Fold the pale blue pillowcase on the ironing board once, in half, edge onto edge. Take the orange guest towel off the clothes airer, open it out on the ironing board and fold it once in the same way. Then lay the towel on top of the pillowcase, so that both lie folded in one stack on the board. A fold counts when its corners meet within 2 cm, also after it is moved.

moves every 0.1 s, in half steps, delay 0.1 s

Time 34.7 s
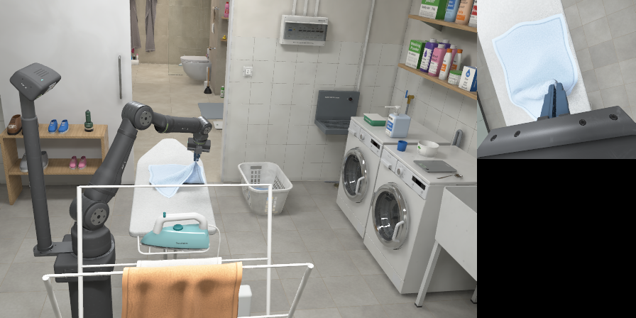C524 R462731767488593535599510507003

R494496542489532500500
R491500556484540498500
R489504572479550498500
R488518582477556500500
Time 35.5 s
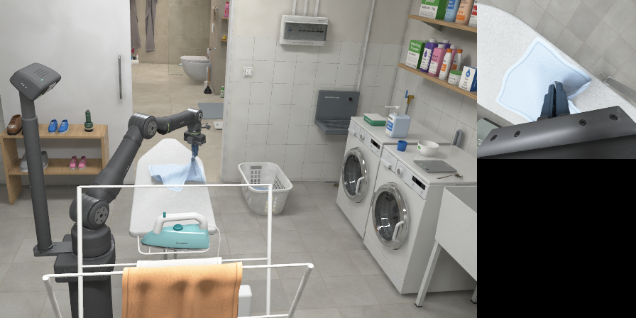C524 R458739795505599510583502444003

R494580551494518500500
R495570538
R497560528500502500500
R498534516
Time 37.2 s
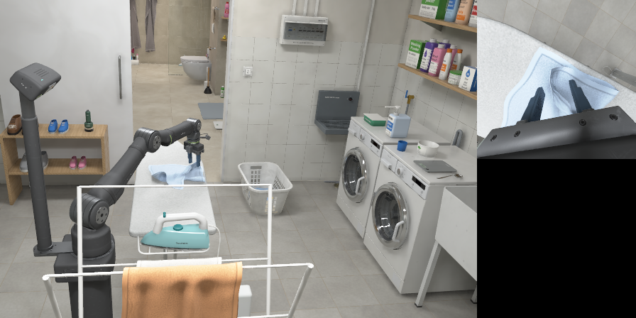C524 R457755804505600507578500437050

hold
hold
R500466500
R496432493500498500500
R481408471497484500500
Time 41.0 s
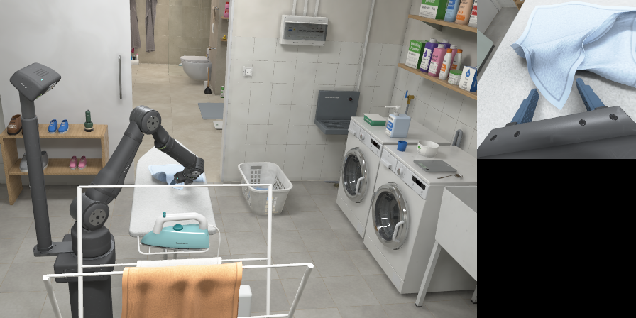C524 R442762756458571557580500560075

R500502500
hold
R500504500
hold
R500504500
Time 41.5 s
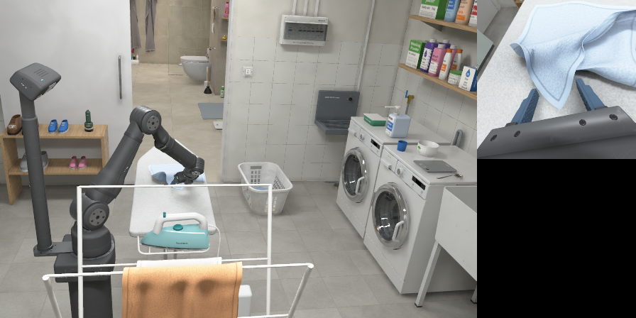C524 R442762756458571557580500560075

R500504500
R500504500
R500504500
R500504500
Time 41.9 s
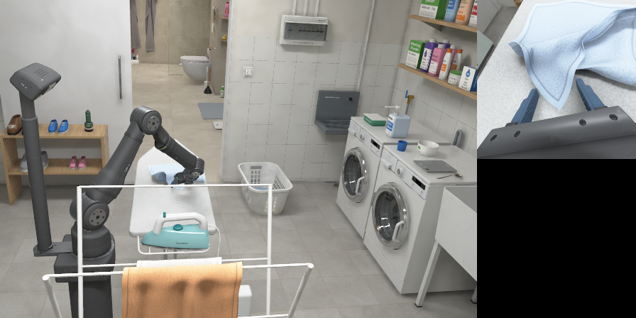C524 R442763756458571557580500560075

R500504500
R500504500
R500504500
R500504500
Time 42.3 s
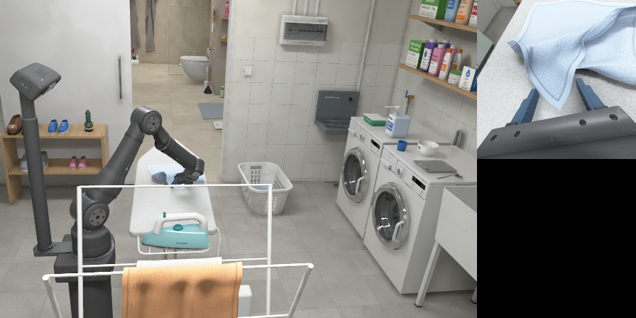C524 R442764756458571556580500560075

hold
R500504500
R500500500
hold
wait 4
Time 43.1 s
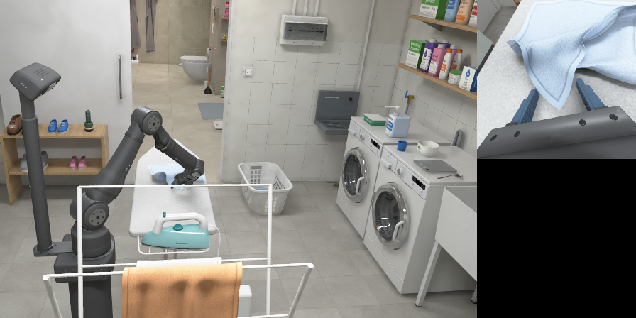C524 R442764756458571557580500560075

hold
R500502500
hold
R500504500
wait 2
R500504500500500500460
R500504500500500500460
R500504500500500500460
R500504500500500500460
R500504503500500500490
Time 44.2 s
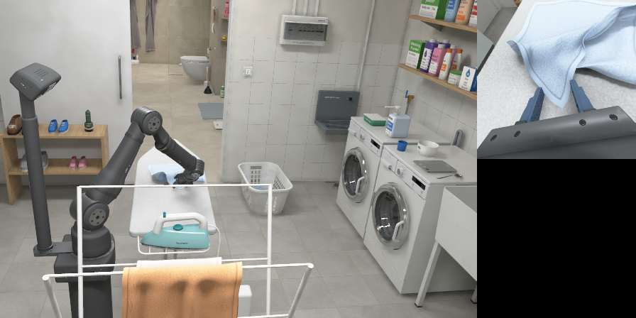C524 R442764756458570557580500560035

R499504501499500499490
R499504501499500499490
R500504503500500500490
R500504503500500500490
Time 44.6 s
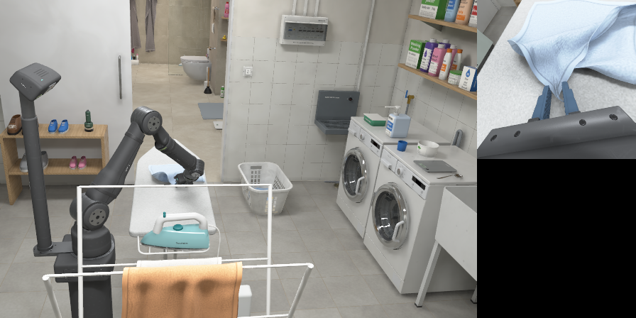C524 R442764756458571557580500560030

R499504501500500500490
R497504500500500500492
R499504501500500500493
R499504501500500500493
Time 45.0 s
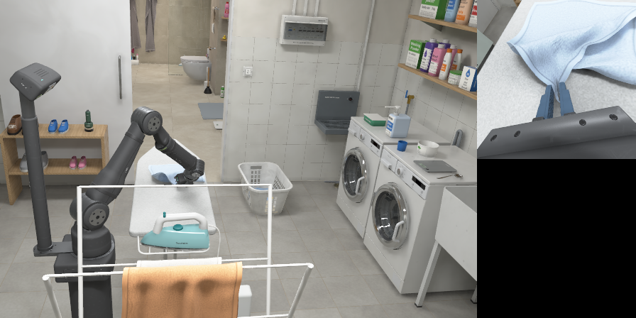C524 R442764756458571557580500560018

R497504500500500500479
hold
hold
hold
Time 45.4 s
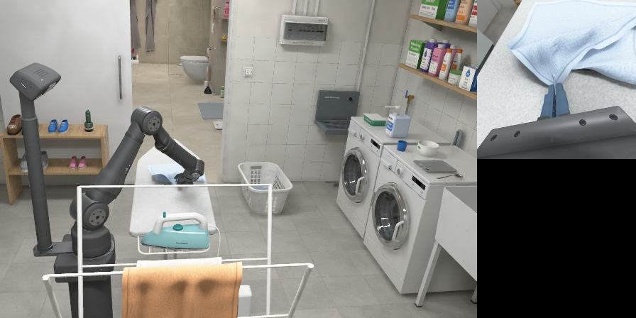C524 R442764756458571557580500560002

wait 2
R493470510
R486436520499500499500
R478410527494498494500
R476412529490498490500
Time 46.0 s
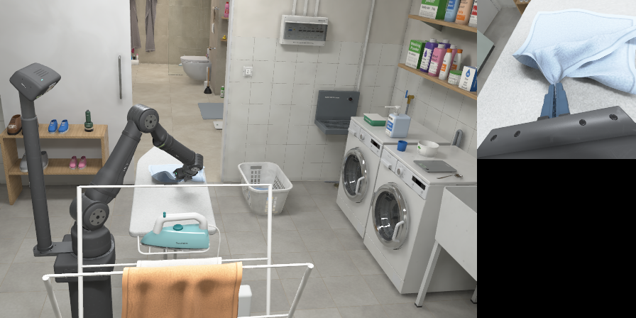C524 R439754759458572555580500560002

R468412536482496481500
R464422543473492473500
R460434550465490464500
R457442553458490457500
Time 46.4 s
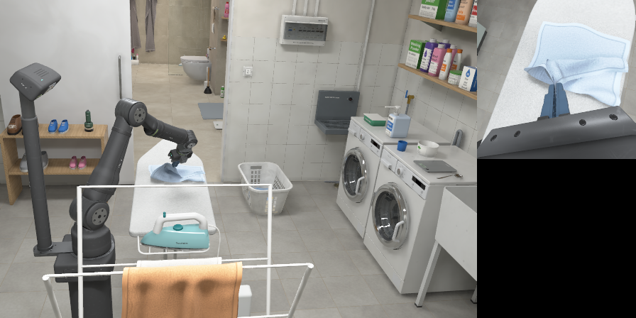C524 R432738768470587539577497564002

R454454556455490454500
R453468557454490453500
R454484559454488453500
R454496559454488453500
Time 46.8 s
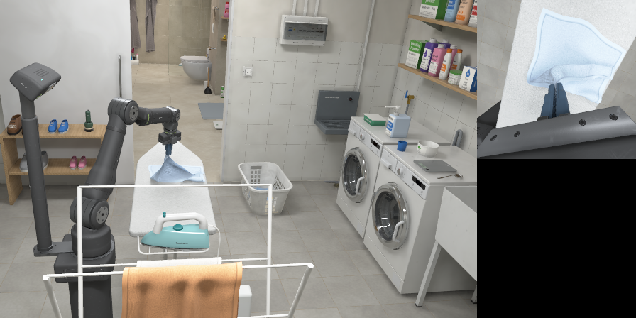C524 R423730779499600508570495571002

R454510559452488451500
R454524556455488451500
R456544555458490454500
R457558550462490461500
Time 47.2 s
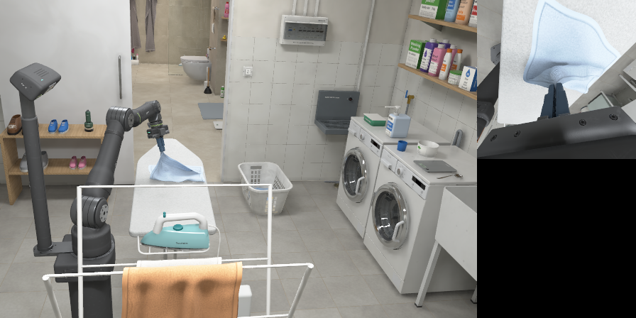C524 R413734791533592477563497578002

R463576545471492473500
R470586538482494481500
R480584528492498491500
R484570521
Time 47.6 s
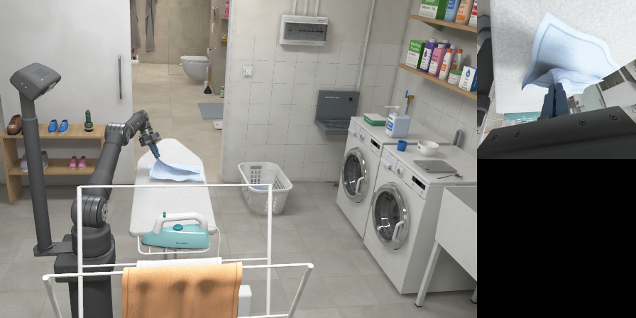C524 R406750799547582466560500580002

R494540511
hold
R500502500
hold
hold
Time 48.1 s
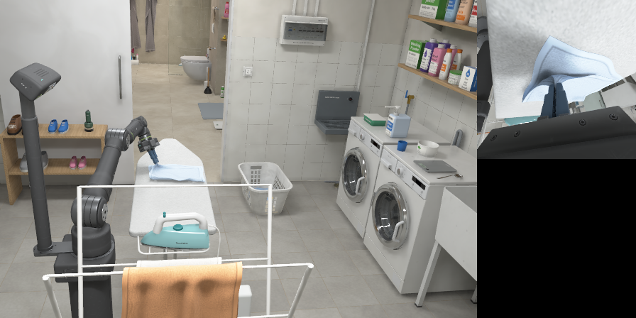C524 R405755801546582466560500580002

R500500500500498500540
R500500500500498500540
R500500500500500500540
R500500500500500500540
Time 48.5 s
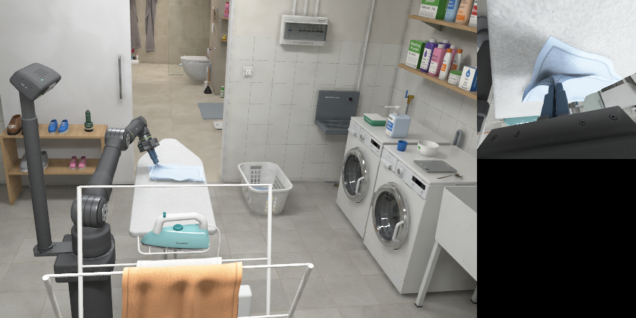C524 R405755801546582466559500580015

R500500500500500500535
hold
hold
hold
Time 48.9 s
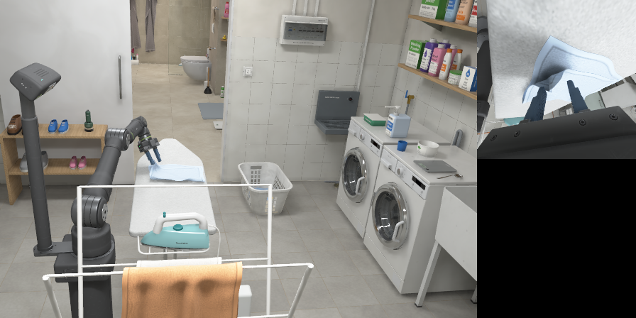C524 R405755801546582466559500580050

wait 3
R496470504
R494440503500502500500
R504420487507510504500
R523418463514522509500
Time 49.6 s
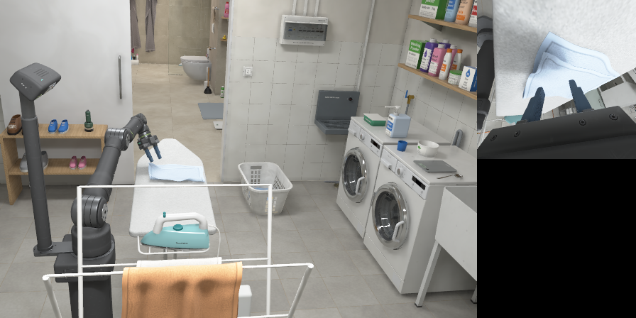C524 R405747801546582466560499580050

R546428438521534513500
R560448421527540516500
R572454410531546517500
R569456410531546517500
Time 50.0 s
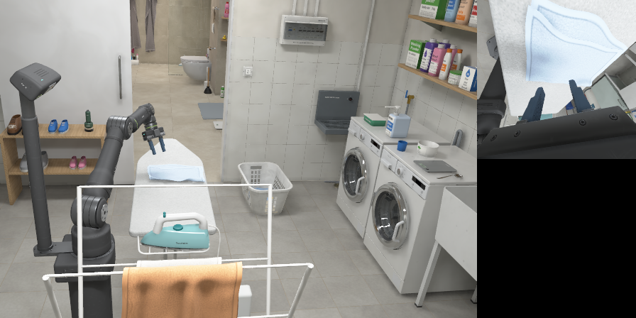C524 R414734788530591471578494562050

R570458415529546519500
R572454413529546519500
R569458419528544517500
R566458422527542516500
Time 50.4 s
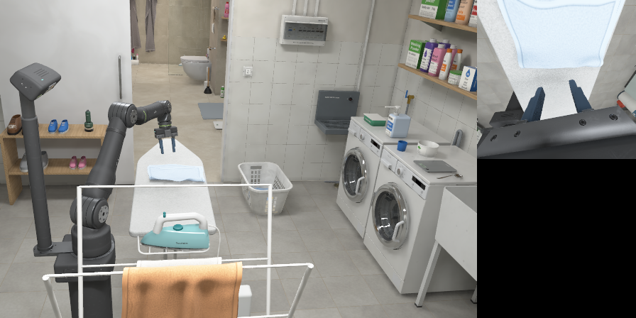C524 R429725770511598485595495532050

R554466436524534513500
R544472448518526510500
R524484471508516506500
R510494490
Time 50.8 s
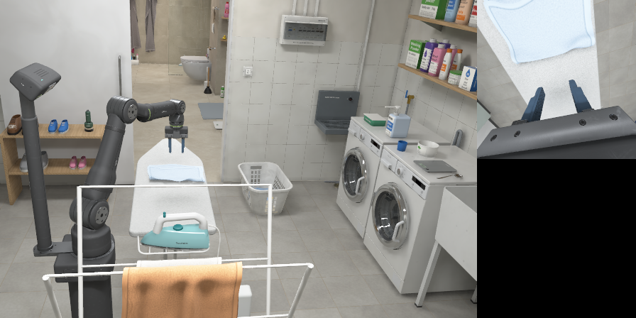C524 R439719757500600499600500509050

R500500500500500500500
hold
R500500500
R500500503500498500490
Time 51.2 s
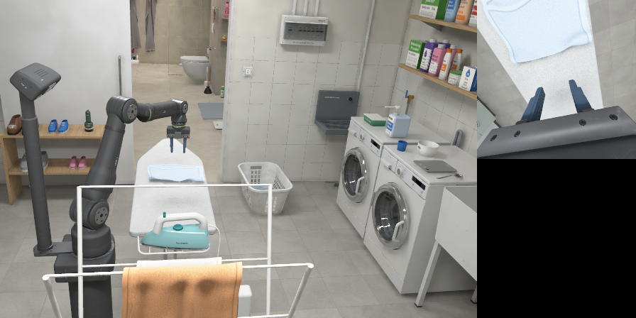C524 R440718757500600500600500508050

R503508511500484497500
R507516521499468493500
R511524531497454491500
R514530537497442489500
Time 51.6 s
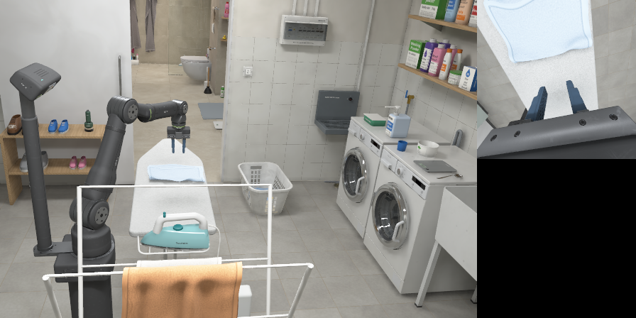C524 R441720760503600499597498523040

R515534544497434489500
R515534547496430487500
R518536550497430486500
R515534547499430487500
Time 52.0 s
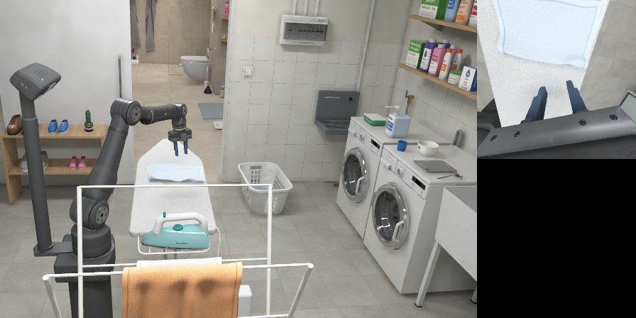C524 R444727769511599500576492564040

R516534548499428487500
R515534547496430487500
R514536548497430486500
R515534550499430487500
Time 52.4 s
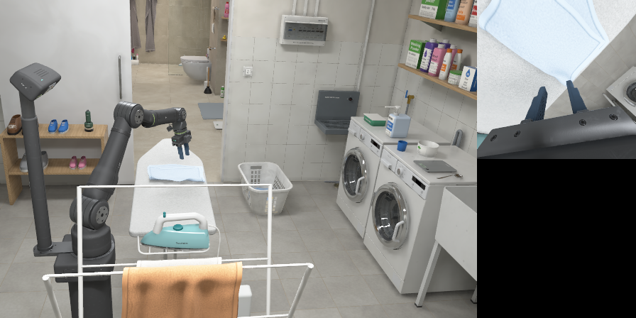C524 R447734778519598505535489593040

R515534550499428487500
R514534548496430487500
R512534550497430486500
R512536550497430486500
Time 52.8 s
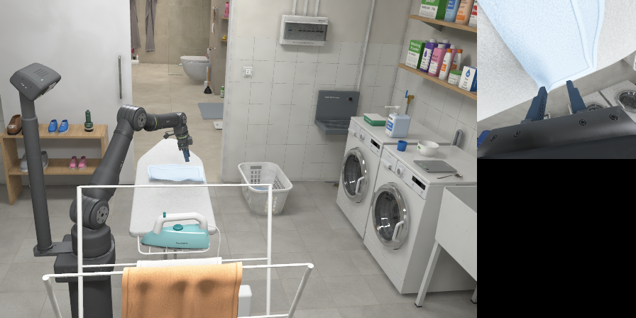C524 R450741788522597513485490598040

R514534551499428487500
R512534550497428489500
R512534547497432489500
R509536544497436489500
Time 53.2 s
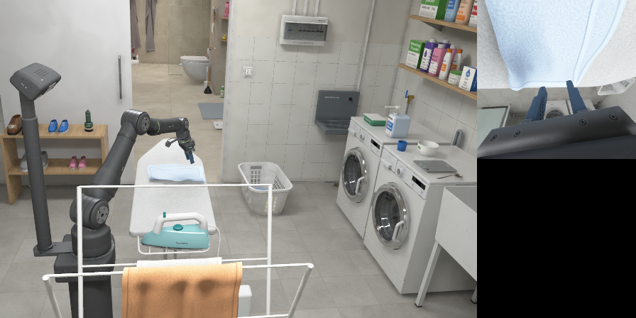C524 R453748799522595523438495579040

R508544534499452490500
R504550521500470494500
R501554510500486497500
R501548504
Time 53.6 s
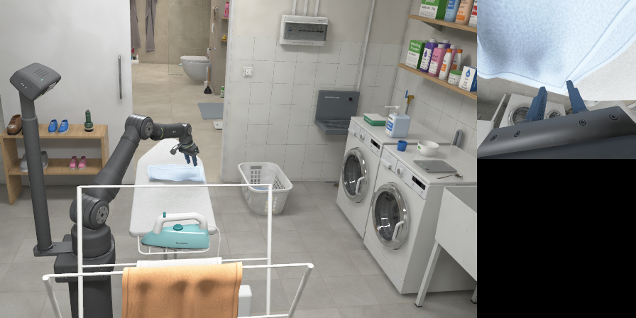C524 R454758805519594528417500556040

R500528500
R500510497
hold
R500500500
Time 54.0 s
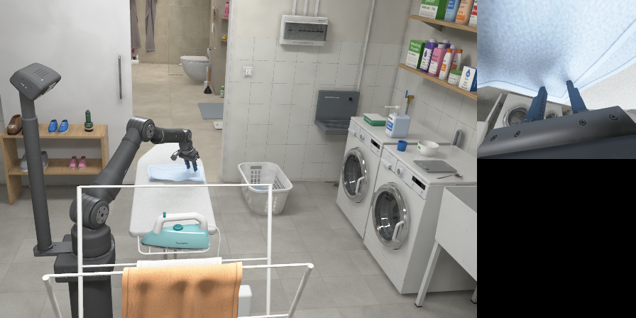C524 R454763805519594528417500556040

hold
hold
R500502500
hold
hold
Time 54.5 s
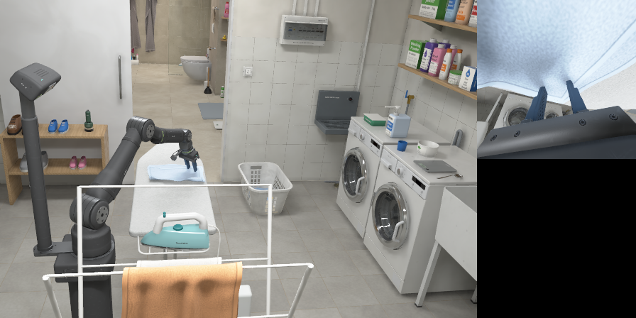C524 R454763805519594528417500556040

R500502500
hold
R500504500
hold
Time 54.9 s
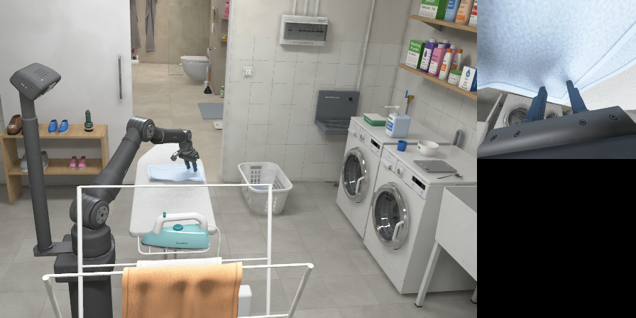C524 R454764805519594528417500556040

hold
R500502500
hold
hold
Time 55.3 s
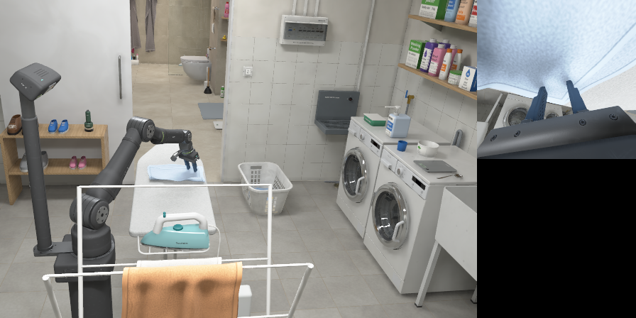C524 R454764805519594528417500556040

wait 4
R500502500
hold
hold
hold
R507502510
R515502521
R521502527
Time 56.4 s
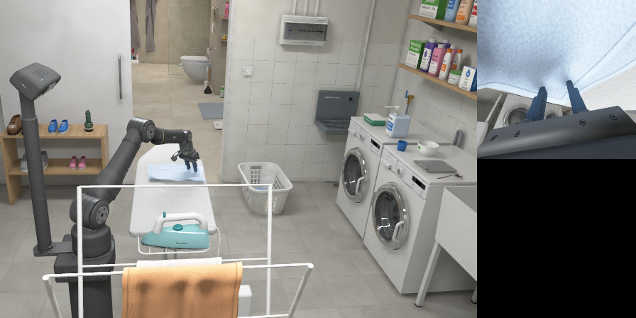C524 R455764807519594528417500556040

R520500526
R511502517
hold
hold
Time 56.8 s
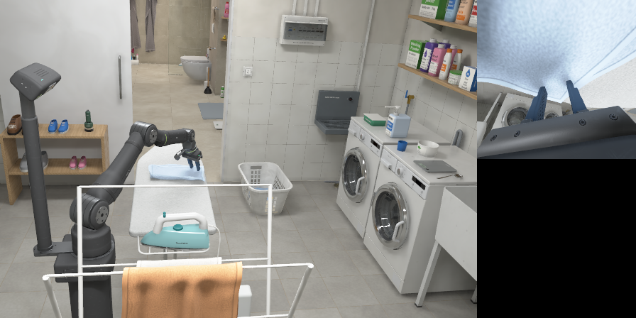C524 R458764810519594528417500556040

hold
hold
R500472500501502501500
R499444496501508501500
R493436487501526504500
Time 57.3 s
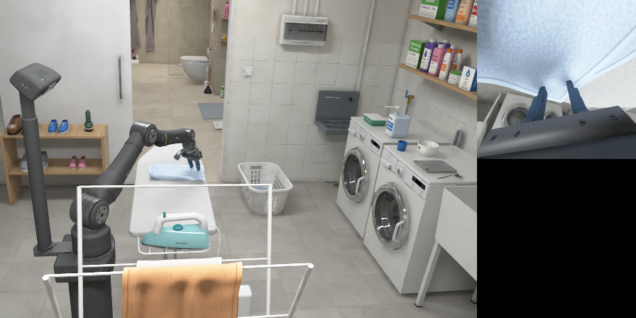C524 R458761810519594528418499557040

R485454479503544509500
R481472469503558511500
R478478466503564511500
R476486467503566511500
